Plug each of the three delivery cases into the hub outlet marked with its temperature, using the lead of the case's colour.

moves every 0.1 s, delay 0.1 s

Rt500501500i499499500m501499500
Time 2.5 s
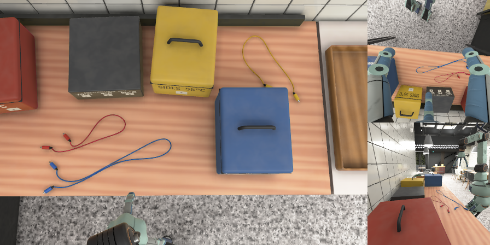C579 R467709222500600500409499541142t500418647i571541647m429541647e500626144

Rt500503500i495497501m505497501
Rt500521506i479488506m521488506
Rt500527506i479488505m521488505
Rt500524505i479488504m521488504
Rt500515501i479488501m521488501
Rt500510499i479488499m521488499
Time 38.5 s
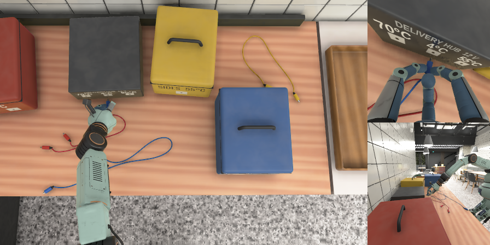C579 R429783319500574567600506493013t500487645i505509644m518489595e451691205

R500499503500501500500
R500499506501501500500
R500500507
R500500506
R500500505
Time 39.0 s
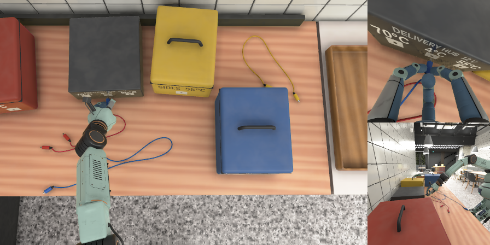C579 R429782321501574568600506492013t500487645i505509644m518489595e451693206

R500500504
R500500504
R500500503
R500500503
R500500503
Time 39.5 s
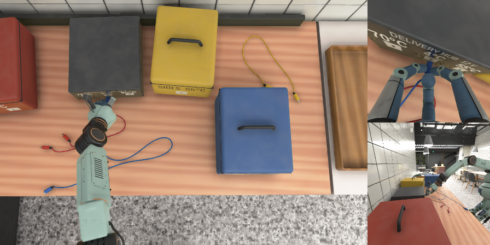C579 R429782323501574568600506492013t500487645i505509644m518489595e451696206

hold
R500501502
hold
hold
R502500503500496500500
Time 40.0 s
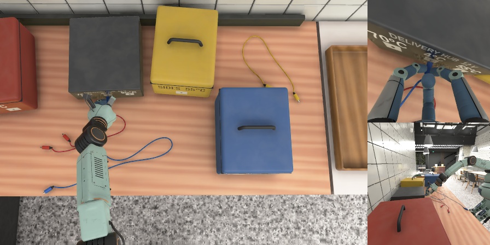C579 R429783323501574568600506492013t500487645i504509643m518489595e450697207

R502500504500494500500
R500500503500502500500
R498500503500511500500
R500500502500503500500
R502500502501492500500
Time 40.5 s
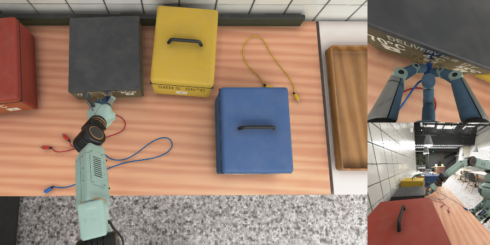C579 R429783324503574567599506489013t500488645i502510643m518489595e450698207

R502500502501498500500
R499500503500508500500
R499501503500502500500
R502500502500492500500
R502500502500498500500
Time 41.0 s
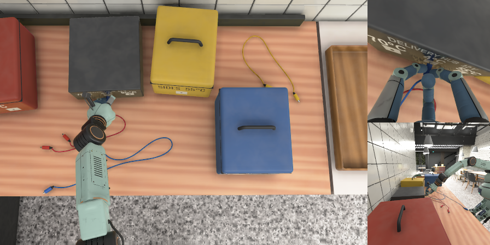C579 R429783325500574568600506493012t500488645i500510642m518489595e450699207

R499500502500509500500
R499501502500502500500
R502501503500492500500
R502501502500498500500
R499501502501509500500
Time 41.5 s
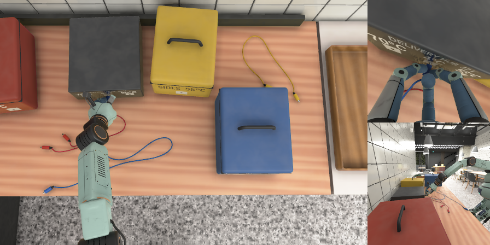C579 R429782325499574567600506495011t500488645i499508641m518489595e451699207

R498502502500506500500
R501502501500498500500t500509496i497491495
R503501501500496500500
hold
R501502501
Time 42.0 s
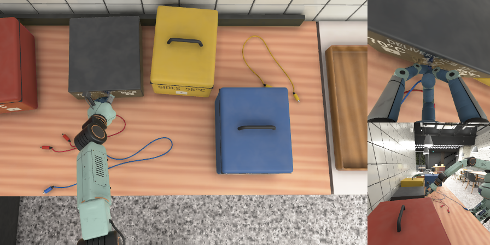C579 R429782325501573568599506492006t500491644i497501637m518489595e450699207

hold
R500500500
hold
hold
hold
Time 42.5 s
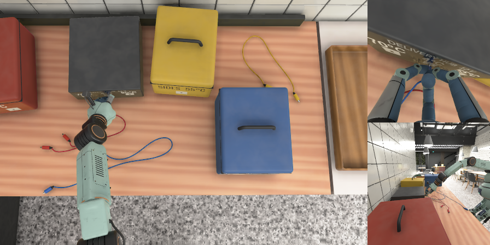C579 R429782325501574568599506492006t500491644i497501637m518489595e450699207

hold
R500497498
R501494494
R501493487
R502495482
R501498487
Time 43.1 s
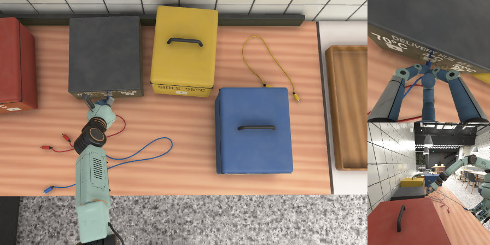C579 R429780322501573568599506492006t500491644i497502638m518489595e451694206

hold
hold
hold
Rt500495500i506500505
Rt500489501i513505507
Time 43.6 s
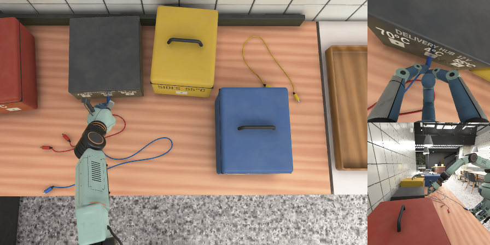C579 R429780319501574568599506492006t500491644i497502638m518489595e451690205

Rt500489501
Rt500489500i511505504
Rt500489500i511505503
Rt500491500i511505503
Rt500496499i508505502
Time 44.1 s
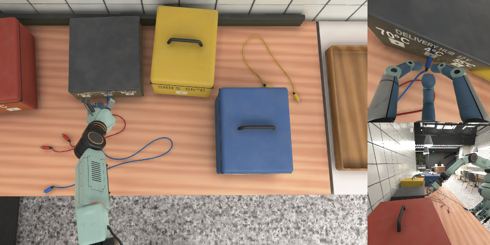C579 R429780319501574568599506492025t500474645i513508645m518489595e451690205

Rt500500498
hold
Rt500502498
Rt500503498
Rt500503498
R500501500500501500500t500503498
R499506503501506500500
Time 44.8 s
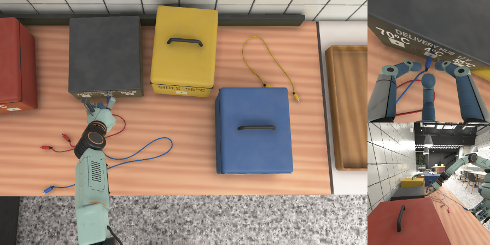C579 R429780319501574568599506492029t500475641i519512647m518489595e451690205

R498511506502511500500t500501499
R497514507503514499500
R498512507503514499500t500500499
R499507504502509500500
hold
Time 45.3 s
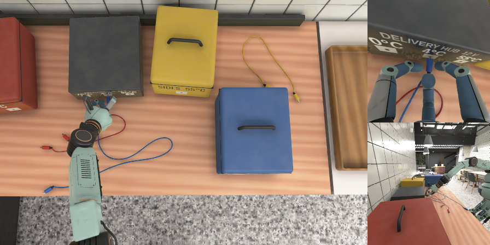C579 R429785322515571569596506472028t500477640i519512647m518489595e446699206

hold
hold
Rt500511499i492495500
Rt500512502i489493496
Rt500512501i488493495
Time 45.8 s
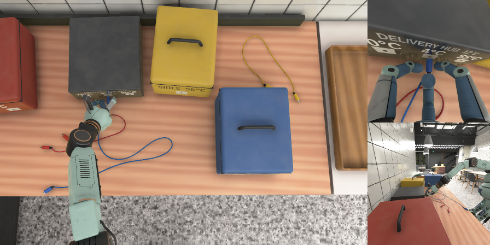C579 R429785322516571569595507471022t500482639i516510647m518489595e445701206

Rt500513499i487492494
Rt500516495i487491492
Rt500517493
Rt500514493i487488491
Ri487486490
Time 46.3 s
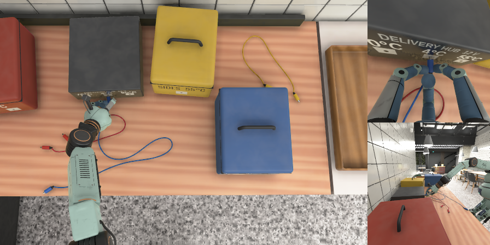C579 R429785322516571569595507471014t500492642i512511646m518489595e445701206

hold
hold
R501500503496500499500
R500500505493501499500
R498499505495507500500
R497499505498512500500
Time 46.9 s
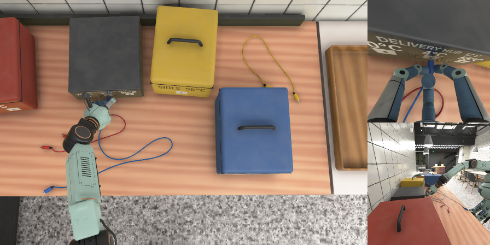C579 R429785323518575564595504469014t500493642i512513646m518489595e445704207

R499500503499503500500
R503500502500492500500
R502499502501498500500
R499500504501508500500
R500500504500502500500
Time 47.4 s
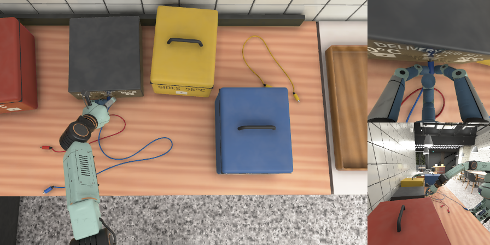C579 R428785323521575562593504464014t500493642i511514645m518489595e443709207

R503499503500492500500
R502499503500498500500
R499499504501508500500
R500499504501502500500
R503499503500491500500
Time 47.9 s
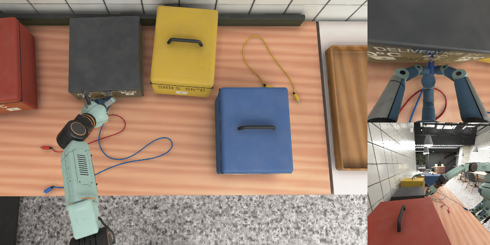C579 R427786324523575562592504461013t500494641i510515645m518489595e442713207

R503498503500498500500
R500499505501509500500
R499499504501506500500
R501498503501497500500
R503498502
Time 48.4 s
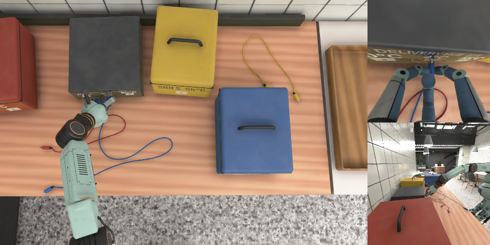C579 R428786324523576561592503462013t500494641i509515645m518489595e442715207

R502498503500498500500
hold
hold
R502498502501496500500
R502498501501493500500
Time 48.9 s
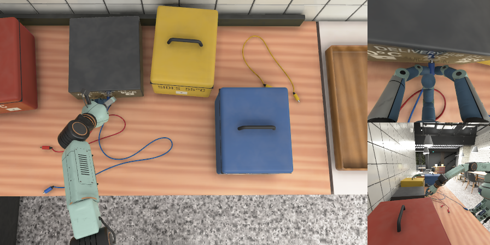C579 R428786324521576562594503465013t500494641i509515645m518489595e442712207

R500498503500502500500
R498499504500510500500
R500499503501502500500
R503498502501492500500
R502498503500498501500
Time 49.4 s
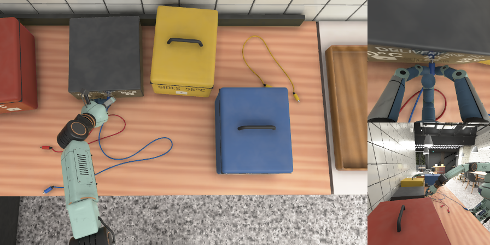C579 R428786324521575562594503465013t500494641i509515645m518489595e442713207

R499499505500508500500
R500499504501502500500
R503498503501492500500
R503498503501498500500
R499498505501508500500
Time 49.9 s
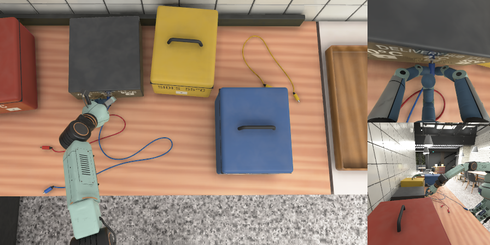C579 R428785324519576563595503468013t500494641i509516645m518489595e443711207

R500499504500502500500
R503498503500491500500
R503498504501497500500
R500498505501509500500
R499499504500507500500
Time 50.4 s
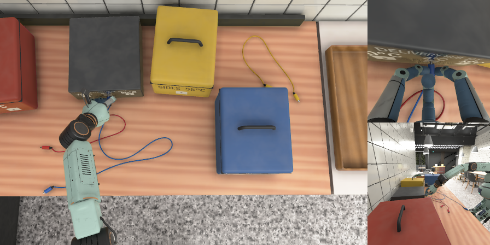C579 R428785325521576562594503465013t500494641i508516644m518489595e443712207

R501499503501498500500
R503499502501495501500
hold
hold
hold
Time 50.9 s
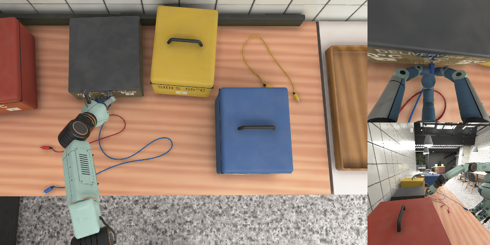C579 R428785325520576562594504465013t500494641i507516644m518489595e443713207

R502499503500496500500
R503498504500493500500
R501498505501500500500
R499498506501509500500
R499498506501509500500
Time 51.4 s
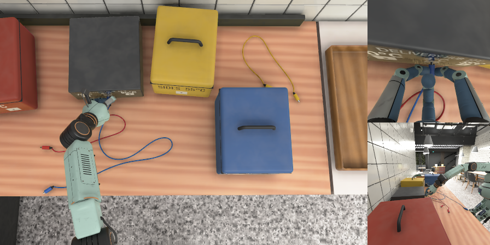C579 R428785325520576562594504466013t500494641i507516644m518489595e443712207

R501498504501498500500
R504498503501489500500
R504498503500494500500
R501499504500504500500
R499499506501510500500
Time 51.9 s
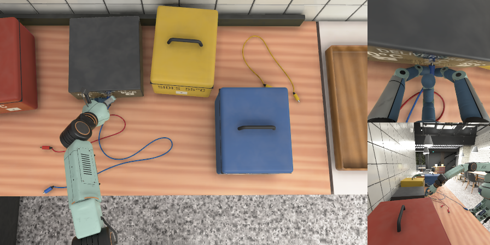C579 R427785325519576563595503468013t500495641i506517644m518489595e443713207

R500498505501506500500
R502498503501497500500
R504498503501490500500
hold
R501498505500505500500
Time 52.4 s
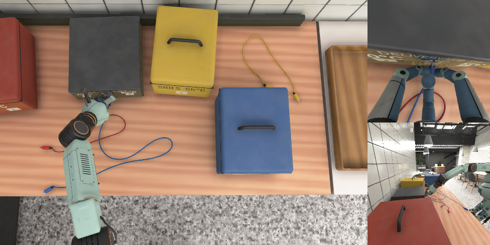C579 R427785326518575563595503469013t500495641i505517644m518489595e443715207

R500499505500509500500
R502499504501498500500
R503499504501492500500
R502498505501501501500
R501498505501507501500
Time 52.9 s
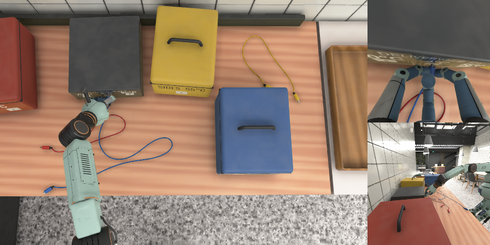C579 R427785326519576563595503468013t500495640i505518643m518489595e443716207

R502498505501502500500
R503498504500497500500
R503498503
hold
hold
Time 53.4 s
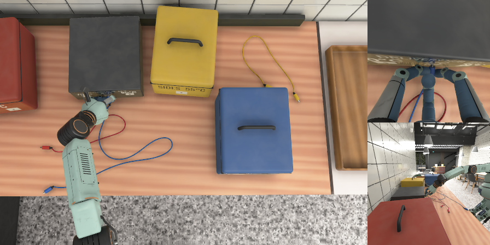C579 R427785326520576562594503465013t500495640i505518643m518489595e442719207

R502499502
R502499500
R503499497501500500500
R502499495
R502499490
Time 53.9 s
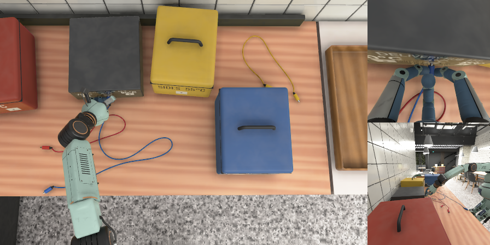C579 R428785325520575563594504465013t500493642i506516644m518489595e443714207

R502500485
R501500488
hold
hold
R500500500
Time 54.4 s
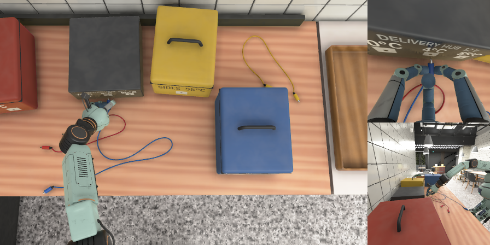C579 R428785321520575563594504465013t500493642i509514645m518489595e443704206

hold
hold
R502508492504493500500
R503517484507486500500
R501518484505488501500
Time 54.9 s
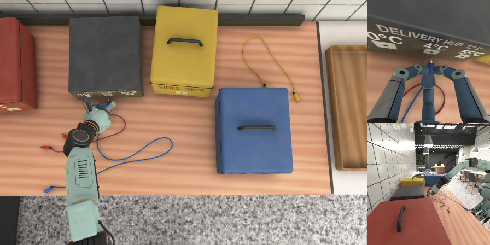C579 R429787319516572567596505472013t500493642i509513645m518489595e444701206

R500516492
R500510499500499501500
hold
hold
Rt500502497i498495497
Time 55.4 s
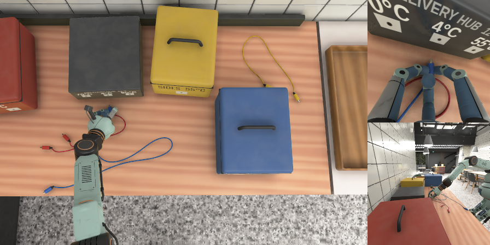C579 R429793316510571570598507479014t500493642i509514645m518489595e447697206

Rt500489501i508502499
Ri510498499
Rt500489501i512495500
Rt500490500i508499502
Rt500490500i502500502
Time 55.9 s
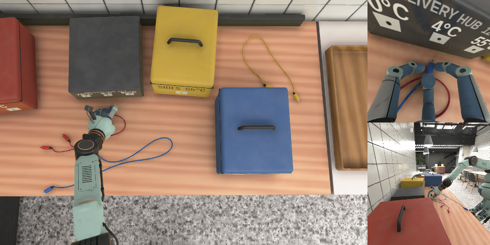C579 R429793316510571570598507479026t500481643i520510644m518489595e447697206

Rt500495499
Rt500500498i498500501
hold
Rt500502498
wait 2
R500494500
R499487498
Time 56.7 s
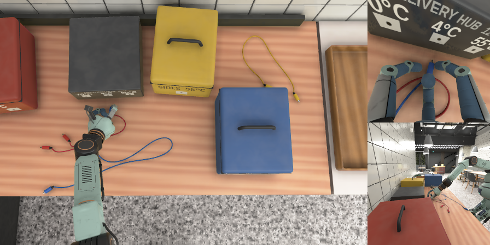C579 R429793316510571570598507479029t500476640i520511647m518489595e447697206

R497486485500504500500
R495489473500508500500
R495493480500506499500
R498498493
hold
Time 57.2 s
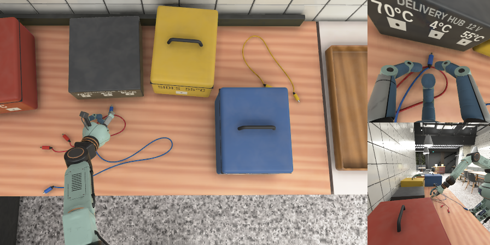C579 R427787309515570569596507473029t500476640i520511647m518489595e445688202

hold
R500498499
R499496499
R500496499
R500499500
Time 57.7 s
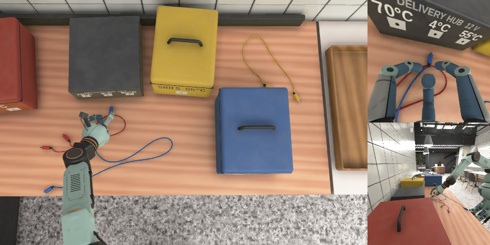C579 R427786308516571569596506472029t500476640i520511647m518489595e444687202

hold
hold
R502504507500504500500
R504507513500508501500
R504509516500510500500
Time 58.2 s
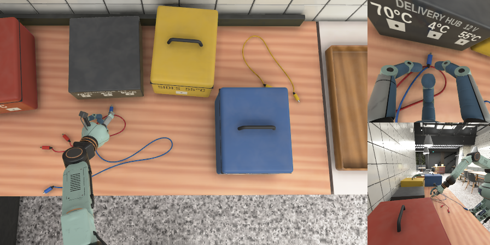C579 R428786309517571569595506470029t500476640i520511647m518489595e444689203

R503509515500510500500
R501511510
R501512505
R501511502
R500508501500500500500
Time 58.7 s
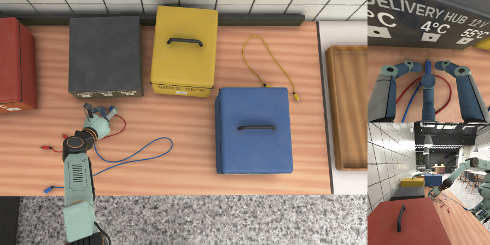C579 R429792315525571566591507458029t500476640i520511647m518489595e442702205

R500505501
R500504500t500501499
Rt500501498
R500504500t500499498
Rt500498498
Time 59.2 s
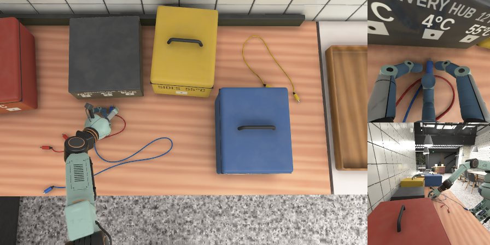C579 R429794316525571566591507458028t500477639i520511647m518489595e442704206

Rt500498498
Rt500499499i492496500
R500502499t500506501i488494497
Rt500507506i488493496
Ri487493494
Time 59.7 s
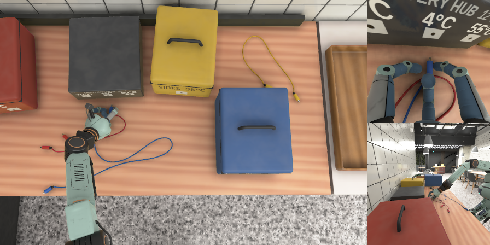C579 R429795316525571566591507458025t500477636i515509647m518489595e442704206

Ri488493494
Ri489492493
Ri491491493
Rt500502501i493492495
Ri494492495
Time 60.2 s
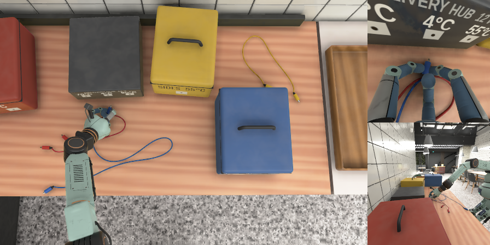C579 R429794316525571566591507459015t500481641i504505643m518489595e442704206

Rt500503500i495493496
Ri496493496
hold
Ri497492497
hold
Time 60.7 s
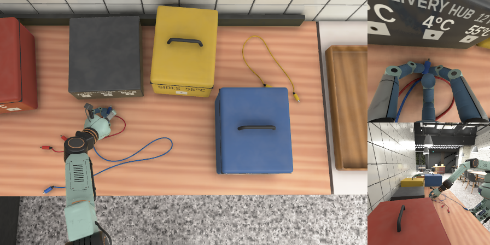C579 R429794316525571566591507458014t500481641i504505642m518489595e442704206

R501505500i498492497
R501504500
hold
hold
Rt500514499i489490491
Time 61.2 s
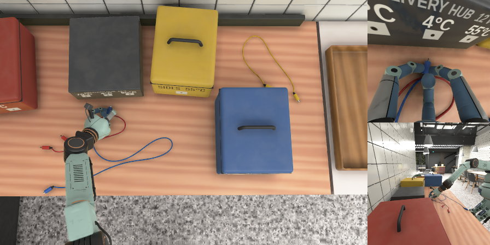C579 R429794316525571566591507458015t500481641i505505643m518489595e442703206

Rt500515498
Rt500514497i489489491
Ri491486491
hold
Ri492485492
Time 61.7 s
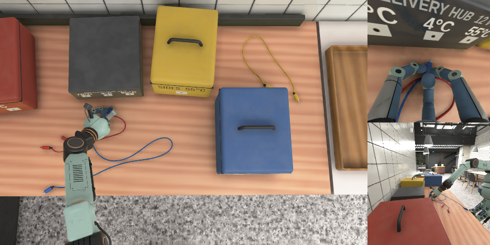C579 R428793316525571566591507459013t500485643i503508643m518489595e442703206

Ri493485492
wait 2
R503500500
R503495500
R502487501
R500482500
R499489499
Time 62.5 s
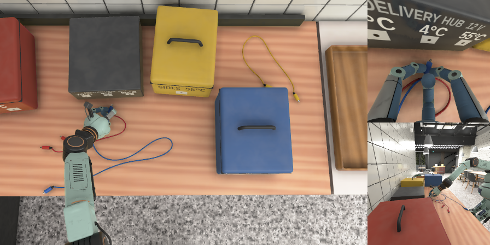C579 R429789316525571566591507458013t500485644i502508643m518489595e442701205

hold
R500500500
hold
hold
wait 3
B502495500
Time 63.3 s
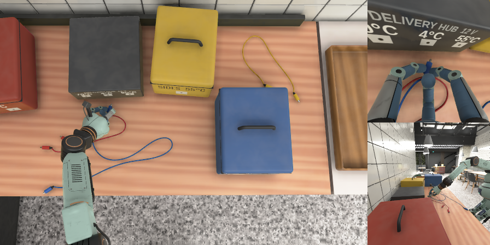C579 R429787316525571566591507458013t500485644i502508643m518489595e442699205

B507487500
B511480500
B512477500
B511478500
B508485500
